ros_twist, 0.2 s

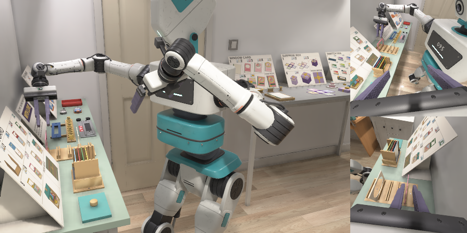R 469 -440 145, 30 59 -75, 90 -45 0, 26. L 339 94 320, -29 -70 -65, -96 19 22, 128. Base. Camera 986 794 579, -70 -65 -31, -68 73 1

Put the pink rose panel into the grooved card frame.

right_twist: {linear: {x: 0.019, y: 0.032, z: -0.098}, angular: {x: 0.00, y: 0.00, z: 0.00}}
right_gripper: {position: 0.020}
left_twist: {linear: {x: 0.000, y: 0.000, z: 0.000}, angular: {x: 0.00, y: 0.00, z: 0.00}}
left_gripper: {position: 0.128}
cmd_vel: {linear: {x: 0.000, y: 0.000}, angular: {z: 0.00}}
